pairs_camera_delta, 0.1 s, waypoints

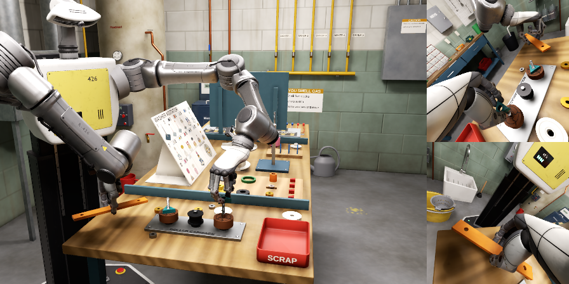R -301 191 1099, 1 96 26, -53 -22 82, 23, tips 15 31 134, 26 69 135, 7 70 135, -11 47 60. L 29 156 1069, 1 97 26, 68 -20 70, 19, tips 16 -33 134, 26 -67 135, 6 -68 135, -11 -46 60. Base. Camera 1324, -1 -96 -26

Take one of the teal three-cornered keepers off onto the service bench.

R: position x=+0 y=+0 z=+0 grip=-15 thumb thumb_x=+1 thumb_y=+20 thumb_z=-6 index index_x=-1 index_y=-10 index_z=-3 middle middle_x=+0 middle_y=-9 middle_z=-4 ring ring_x=+0 ring_y=-1 ring_z=+0 | L: position x=+6 y=-18 z=+0 rotation rx=+0.2 ry=+0.6 rz=-0.2 grip=-14 thumb thumb_x=+1 thumb_y=-9 thumb_z=-3 index index_x=-1 index_y=+6 index_z=-2 middle middle_x=+0 middle_y=+3 middle_z=-2 ring ring_x=+0 ring_y=-1 ring_z=+0 | base forward=+0 left=+0 turn_left=+0.0
